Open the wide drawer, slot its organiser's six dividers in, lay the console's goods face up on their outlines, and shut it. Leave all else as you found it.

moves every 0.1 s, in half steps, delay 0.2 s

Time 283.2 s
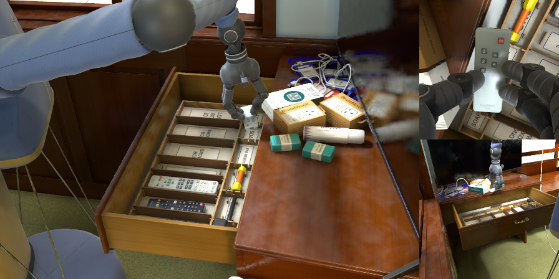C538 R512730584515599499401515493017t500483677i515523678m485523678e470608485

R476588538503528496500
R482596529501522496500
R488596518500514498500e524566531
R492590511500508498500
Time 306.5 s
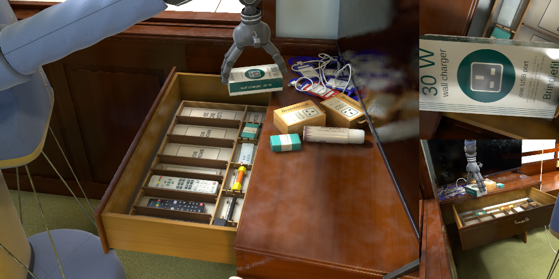C538 R516722624501600500400501492152t500404674i515592677m485592677e475604528

R413516568500520500500
R417528567500520502500
R424548560502518502500
R434566552502514502500
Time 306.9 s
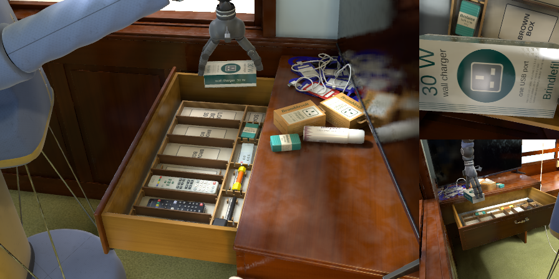C538 R496725640501600500400501509152t500404674i515592677m485592677e475607539

R449582539500512500500e512556543
R463592529500510500500
R476594518
R488590508
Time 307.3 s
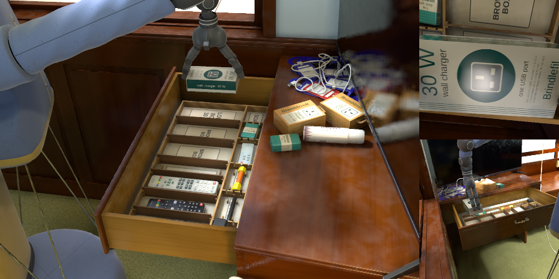C538 R484740650500600499402500520152t500404674i515592677m485592677e477618549

R495570503500502500500
R496546501
R498520502
hold
